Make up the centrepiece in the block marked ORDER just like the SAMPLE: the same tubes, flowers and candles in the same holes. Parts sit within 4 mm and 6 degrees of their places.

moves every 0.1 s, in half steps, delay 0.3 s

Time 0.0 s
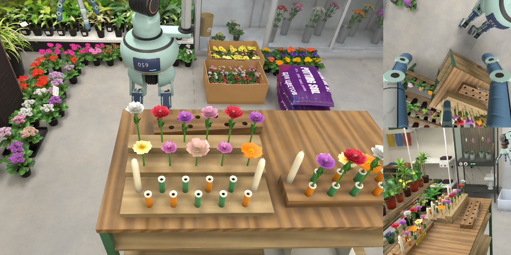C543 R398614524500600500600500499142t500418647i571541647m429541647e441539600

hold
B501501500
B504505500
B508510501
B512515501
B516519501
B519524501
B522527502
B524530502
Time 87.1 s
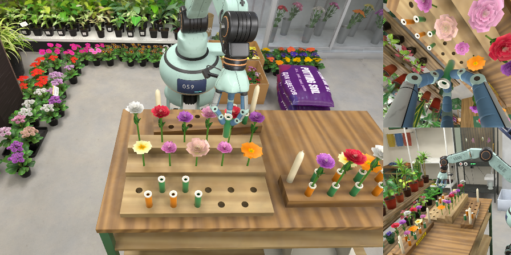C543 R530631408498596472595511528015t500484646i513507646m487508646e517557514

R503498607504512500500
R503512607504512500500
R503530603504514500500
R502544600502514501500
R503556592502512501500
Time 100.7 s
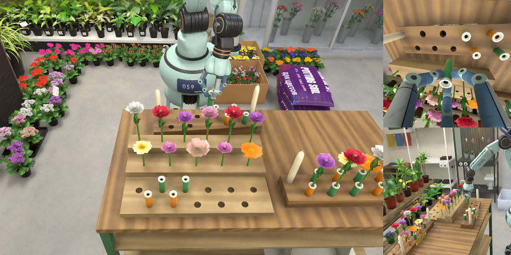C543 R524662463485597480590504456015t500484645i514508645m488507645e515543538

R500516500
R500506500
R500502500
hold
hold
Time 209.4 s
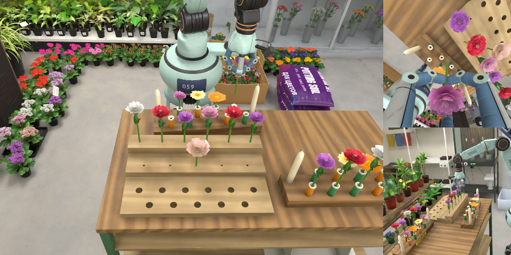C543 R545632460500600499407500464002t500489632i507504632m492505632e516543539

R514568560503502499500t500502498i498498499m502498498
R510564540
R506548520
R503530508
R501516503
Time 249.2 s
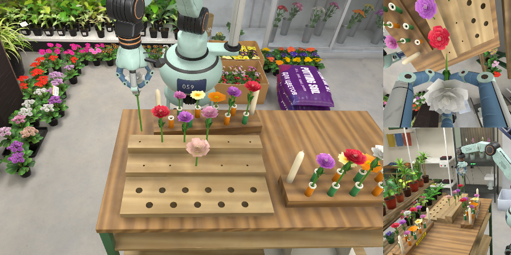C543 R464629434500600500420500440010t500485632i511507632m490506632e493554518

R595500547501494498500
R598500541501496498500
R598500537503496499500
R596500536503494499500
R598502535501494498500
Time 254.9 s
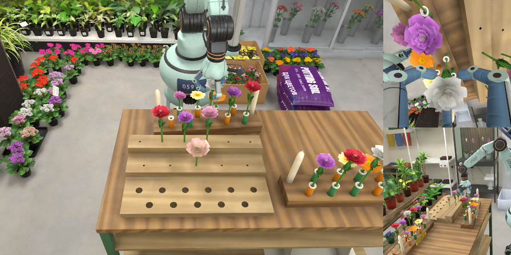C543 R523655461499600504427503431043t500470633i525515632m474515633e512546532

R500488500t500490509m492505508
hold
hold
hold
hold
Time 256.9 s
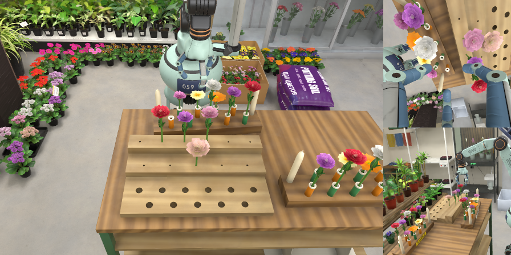C543 R504632447500600503427502431068t500458645i537521644m464521644e506547528

R427520448
R441522457497500501500
R462522473
R482520487
R494512495
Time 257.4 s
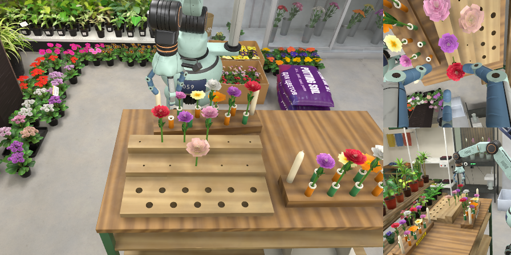C543 R482638432501600501427501431068t500458645i537521644m464521644e498557514

hold
hold
R500500500
hold
hold
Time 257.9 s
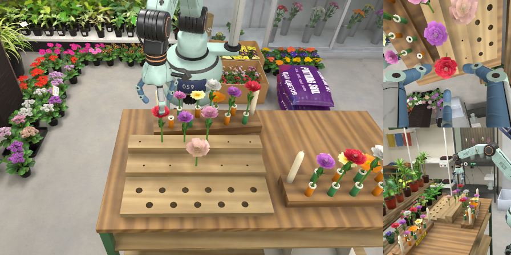C543 R478641429500600500427500431068t500458645i537521644m464521644e497558512

R503510499
R503524499
R503540499
R501552498
R501556498
R501554498t500503496i497498496m503498496
R500544500t500502499i496498499m503498499
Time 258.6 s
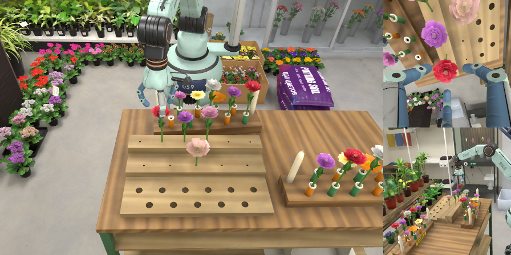C543 R479648429500600500427500431068t500458645i537521644m464521644e497560510

R500534500t500504499i495497499m505497499
R500522500t500503497i496498494m504498494
R500512500t500504494i498498494m503498494
Ri499499495
Rt500501500i500500501m500500501
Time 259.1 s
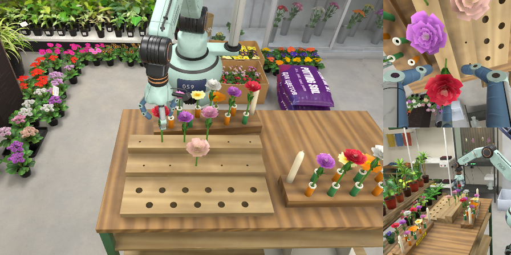C543 R479660429500600501427501431060t500461643i533519643m467519642e496563507

Rt500501501i498499501m502499501
Rt500502499i491495495m509495496
Rt500510494
Rt500510494i493496495
Rt500509496i494497498m506497498
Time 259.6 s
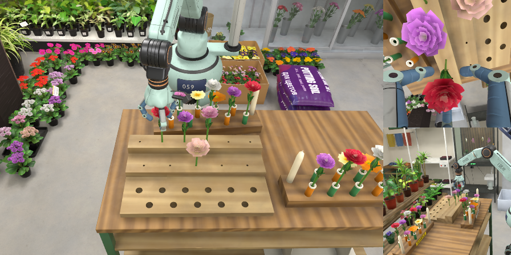C543 R479661429500600500427500431053t500465639i530517638m471517638e496563507

hold
Rt500503500i497498500
Rt500497500i496498499m504498499
Rt500507500i496497500m504497500
Rt500512499i494497500m504497500
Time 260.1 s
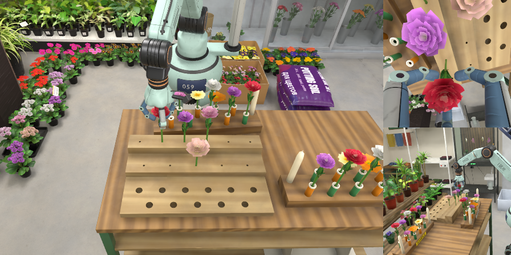C543 R479661429500600500427500431029t500476633i519511632m481511633e496563507

Rt500513500i496498501m504497501
Rt500504499i496498500m504497500
Rt500495500i496498500m505497500
Rt500500498i498499498m502499498
Rt500502498i499499498
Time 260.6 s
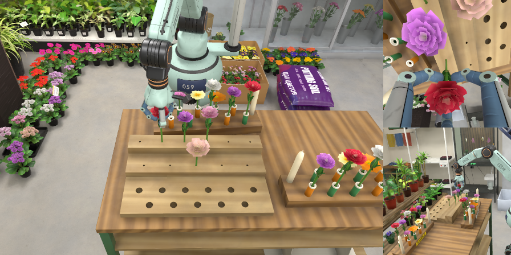C543 R479661429500600500427500431014t500486633i513508633m486508633e496563507

Rt500505499i499499498m501500498
Rt500503500
Rm502499499
Ri498499500
R500496500
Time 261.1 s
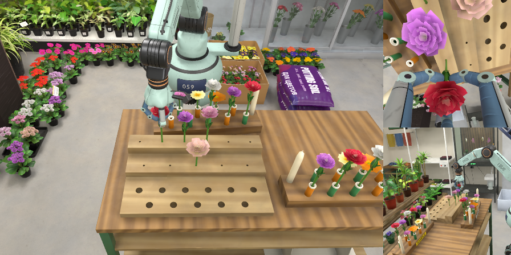C543 R479661429500600500427500431011t500486632i511507631m488507632e496563507

R500480500
R500462500
R500452500
R500446500
R500444500
R500444500i498500498
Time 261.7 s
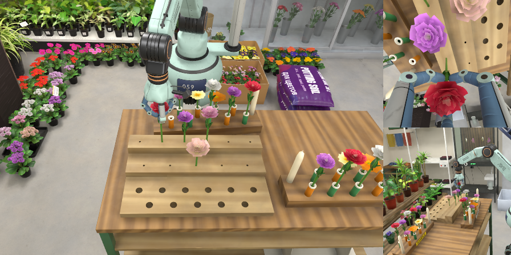C543 R479654429500600500427500431010t500487632i511507632m489507632e497561509

R500446500500504500500
R501446503500508500500
R504454506500520500500t500501499m503499498
R508464511500530500500
R516474518500534500500
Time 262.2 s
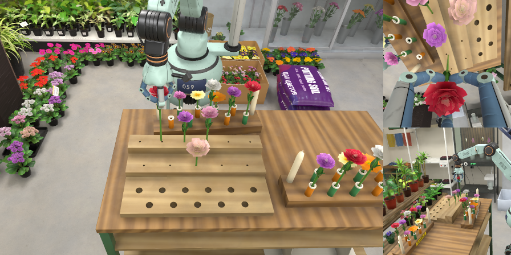C543 R479638429500600500425500433010t500487632i510507631m489507632e497558513

R519484525500536500500
R522490528500536500500
R523496531500536500500
R523498531502536501500
R523498531502536501500
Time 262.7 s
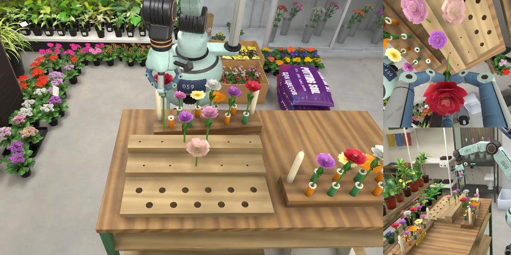C543 R483632434500600500408500460010t500487632i510507631m489507631e500553519

R523500531500534500500
R523500531500534500500
R525500532501536498500
R526500530501536498500
R524500529500534500500
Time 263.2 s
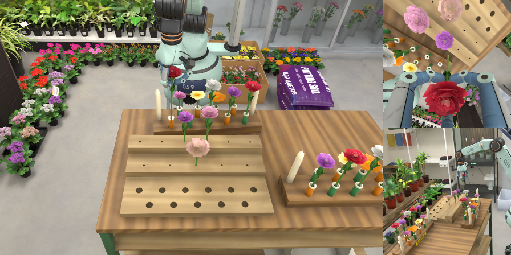C543 R490631442500600500400500493010t500487632i510507631m489507631e503548527

R523500531500534500500
R523500531500536500500m502499499
R523500531500536500500
R524502529500536500500
R524502529500536500500
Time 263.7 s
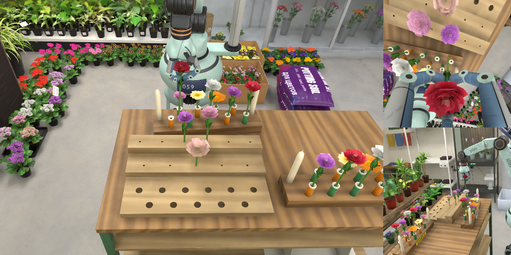C543 R497631451500600500404500526010t500487632i510507631m489507631e505544535

R523504531501534498500
R523506531501534498500
R517512521500530500500
R510514511500524500500
R505510504502514501500
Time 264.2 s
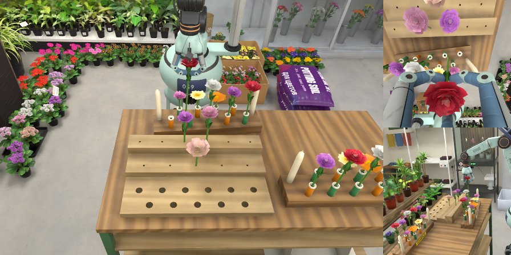C543 R503632459500600500418500557010t500487632i510507631m489507631e507542542

R503506504
hold
R500500500
hold
hold
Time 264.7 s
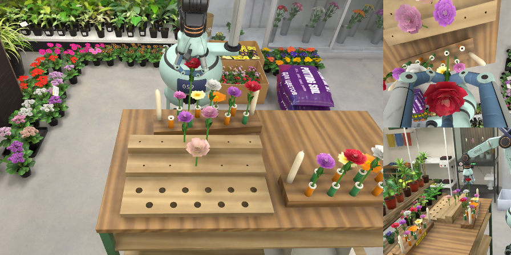C543 R505635461500600500425499566010t500487632i510507631m489507631e507541543

hold
R500510500497500496500
R500520500496500494500
R498520499496502494500
R498516499
R500512500
R500512500
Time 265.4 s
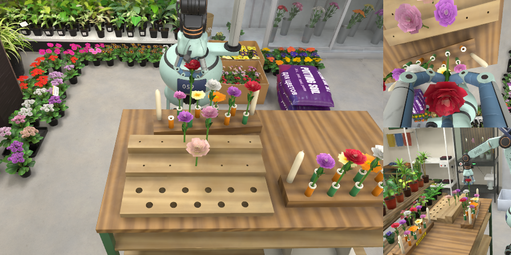C543 R505637461502600499425503566010t500487632i510507631m489507631e507541543

R500512500
R500512500
R500516500
R500522500
R501530498
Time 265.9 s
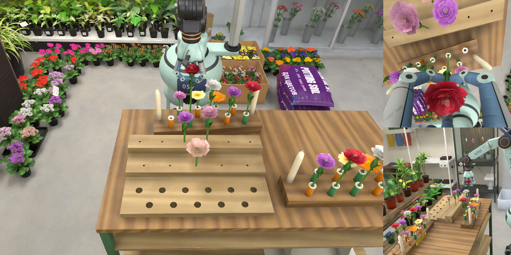C543 R504641461503600498425504566010t500487632i510507631m489507631e507542541

R502538496503498499500
R500544496504498500500
R501544494504500500500
R501540494504500500500
R500532496504500502500
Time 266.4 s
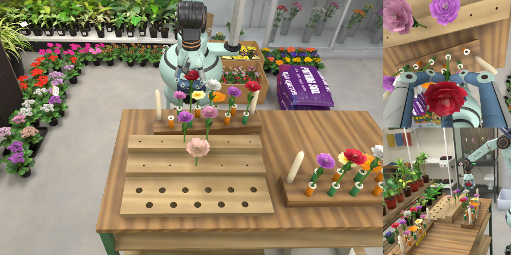C543 R505649460504600499425503566010t500487632i510507631m489507631e507544536

R499520497502500501500
R500512500
R500508500
hold
R500502500
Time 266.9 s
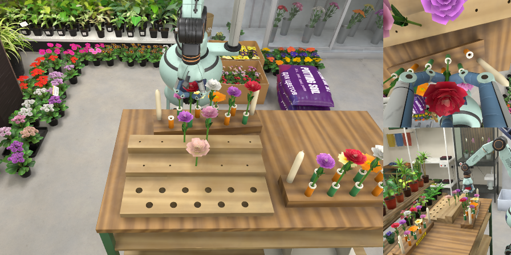C543 R505658459503600503425501566010t500487632i510507631m489507631e506546530

hold
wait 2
Ri499500500m501500500
R500498500t500500501i499500500m501500500
Rt500498500i502501500m498501500
R500496500t500499500i501500500m499500500
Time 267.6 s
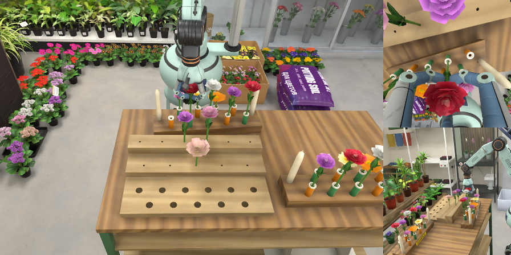C543 R505659459503600503425501566010t500487632i510507631m489507631e506546530

Rt500497500i503501500m497501500
R500498500t500499500i501500500m499500500
Rt500491501i508504500m492504500
Rt500493500m491505500
Ri506503501m493504501
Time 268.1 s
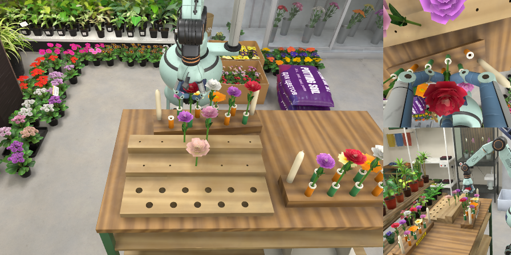C543 R505658459503600503425501566015t500484632i512508631m487508632e506546530

Ri503501501m497501501
Rm500500501
Rt500495500i505503500m496502500
Rt500493500i507504500m495503500
Rm495503500
hold
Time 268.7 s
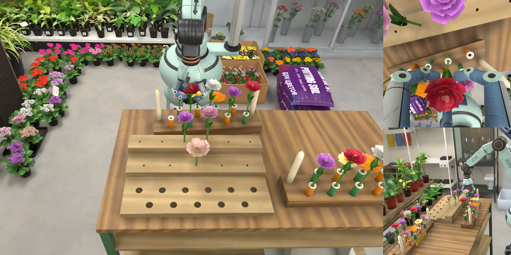C543 R505658459503600503425501566031t500476632i520512632m479512633e506546530

R500498500t500496502i507504505m493504505
R500492500t500493507i507504508m493504507
R500486500t500494505i506503506m494503505
R500486500t500487512i510506510m490506510
R500488500
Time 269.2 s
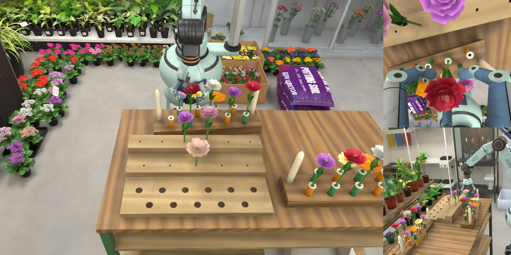C543 R505657459503600503425501566051t500467635i530517636m470517637e506546531

hold
Rt500497502i502501502
hold
hold
hold
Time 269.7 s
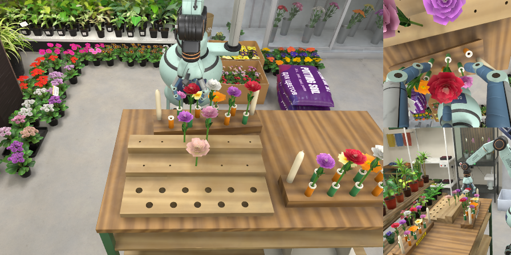C543 R505655459503600503425501566076t500455647i540523646m460523646e507545532

R500478500
R500450500t500505496i496497497m504497497
R500424500
R500414500t500505495i495497495m505497495
R501418498t500503500i495498499m504498499
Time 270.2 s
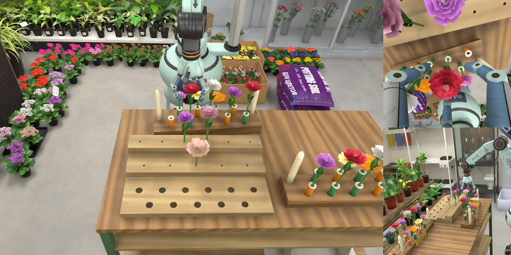C543 R505649459503600502425501566074t500455646i539523646m461523646e507544534

R499434493502502501500t500501500i499500500m501500500
R494464475501502503500t500501499i500500499m500500499
R492488452499502502500t500500498
R487510428499502502500
R482524410497502501500
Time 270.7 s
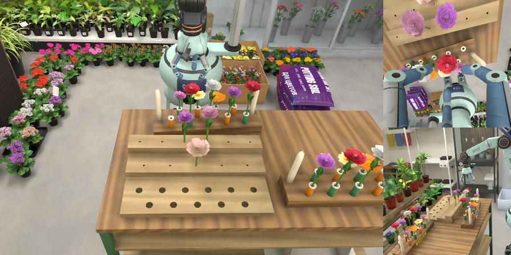C543 R504631457502600502425500567063t500461643i534520643m466520643e507543539

R483532408496502503500
R484536415496502503500
R489540439496502503500
R492546465
R498538486
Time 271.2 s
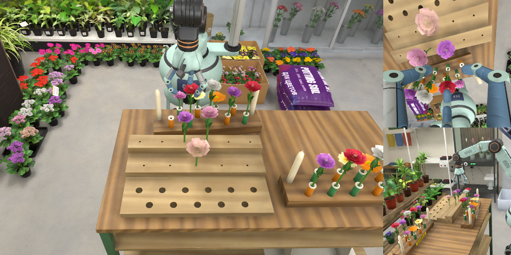C543 R500637435501600501427500568063t500461641i534520641m466520641e505553519

R499528497
R500518500
hold
R500502500
hold
